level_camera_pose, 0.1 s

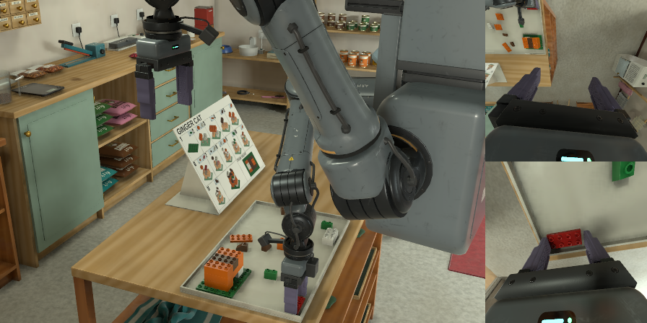R 129 807 1107, 0 100 0, 38 0 92, 65. L -136 298 991, 0 100 0, -53 0 -85, 94. Base. Camera 831, 0 38 92, 100 0 0
R532702527500600500538500592065 L466575498500600500447500415094 B500500500

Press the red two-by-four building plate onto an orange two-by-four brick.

R532702527500600500538500592025
